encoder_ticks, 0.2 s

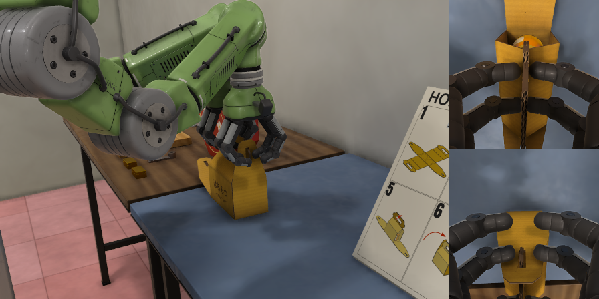R joints -24 -29 66 78 114 155 -32, 391 -58 121, 0 0 -100, -99 16 0, 18, tips 18 -17 130, 18 17 130, -18 17 130, -18 -17 131. L joints -21 -27 72 65 62 -150 -107, 413 68 115, -4 1 -100, 99 -16 -5, 6, tips 19 12 132, 18 -11 130, -18 -7 128, -18 9 129. Torso joints 727. Base. Camera -110 -845 439, 47 83 -29, 86 -51 -8
1770,1715,2803,2939,3346,3806,1681,18,18,-17,130,18,17,130,-18,17,130,-18,-17,131,1811,1742,2872,2793,2755,345,835,6,19,12,132,18,-11,130,-18,-7,128,-18,9,129,727,0,0,2048

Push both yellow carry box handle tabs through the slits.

1770,1715,2803,2939,3345,3806,1681,18,18,-18,131,18,17,130,-18,17,130,-18,-17,130,1812,1737,2877,2794,2757,342,836,32,19,26,132,18,-27,131,-18,-29,131,-18,25,131,727,0,0,2048
